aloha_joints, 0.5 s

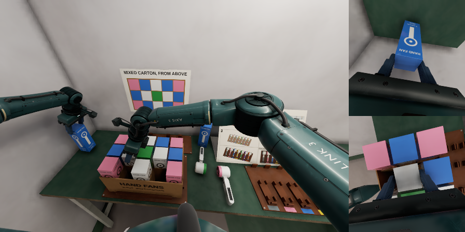R joints 94 -10 -104 77 -82 52 -7, 403 216 165, 2 41 -91, 100 2 3, 60. L joints 101 58 -119 67 78 -77 -83, 524 560 169, 3 41 -91, -100 9 0, 55. Torso joints 419. Base. Head 5 36. Camera 116 8 577, 81 7 -59, 9 -100 0
[1.765, 1.021, -2.070, 1.175, 1.364, -1.336, -1.453, 0.50, 1.633, -0.166, -1.817, 1.336, -1.432, 0.915, -0.120, 0.55, 0.419, 0.000, 0.000, 0.000, 0.087, 0.630]

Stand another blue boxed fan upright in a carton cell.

[1.979, 1.065, -2.034, 1.333, 1.364, -1.579, -1.430, 0.47, 1.684, -0.147, -1.770, 1.352, -1.393, 0.966, -0.127, 0.58, 0.420, 0.000, 0.000, 0.000, 0.088, 0.630]
